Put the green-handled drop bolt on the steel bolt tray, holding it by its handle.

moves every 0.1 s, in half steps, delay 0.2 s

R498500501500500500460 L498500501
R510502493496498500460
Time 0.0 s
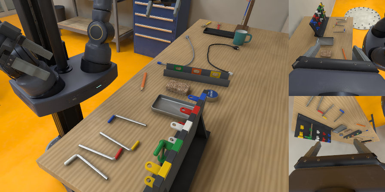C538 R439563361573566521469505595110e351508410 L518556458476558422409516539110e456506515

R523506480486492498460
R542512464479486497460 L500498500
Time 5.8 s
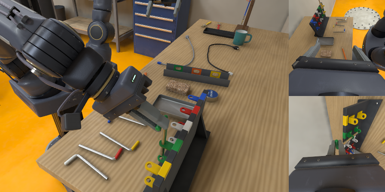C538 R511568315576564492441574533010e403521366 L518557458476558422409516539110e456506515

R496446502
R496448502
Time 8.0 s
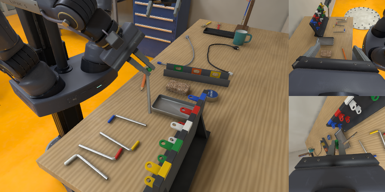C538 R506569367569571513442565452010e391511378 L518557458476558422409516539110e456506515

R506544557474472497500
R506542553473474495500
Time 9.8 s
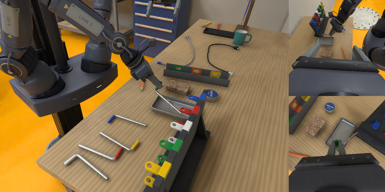C538 R518607402566575501519485403010e419513396 L518557458476558422409516539110e456506515

R518520496467476501500
R517516494469478500500
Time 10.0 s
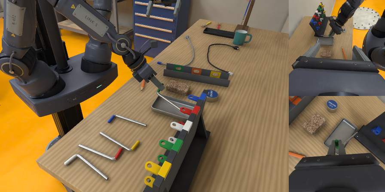C538 R520610402566575498526474407010e422514400 L518557458476558422409516539110e456506515

R514512493473482500500
R511508495478484500500
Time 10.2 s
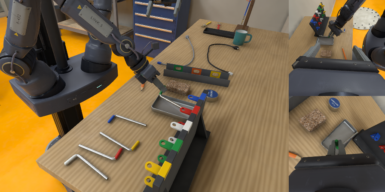C538 R522612402566575495535463414010e425515404 L518557458476558422409516539110e456506515

R505504496485490501500
hold
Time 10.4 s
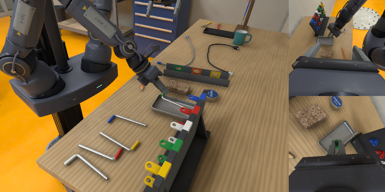C538 R524614401567574492541454421010e428517408 L518557458476558422409516539110e456506515

hold
hold
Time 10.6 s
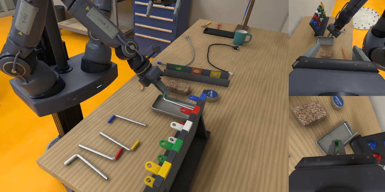C538 R525615401567574490544450426010e429517409 L518557458476558422409516539110e456506515

hold
R498516501
R501536502
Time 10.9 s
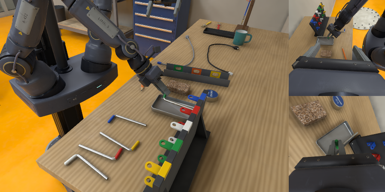C538 R525615401567574490544450426010e429517410 L518557458476558422409516539110e456506515

R498540501
R498534501499500498500
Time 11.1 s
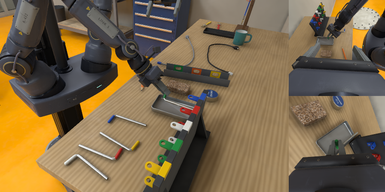C538 R525616401567574490544450426010e430518411 L518557458476558422409516539110e456506515

R497526499
R497516499
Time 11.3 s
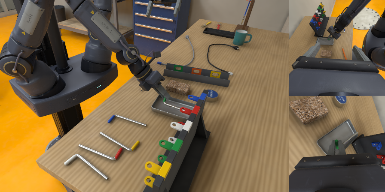C538 R525621401567574490544450426010e433520414 L518557458476558422409516539110e456506515

R497510499
R496506502
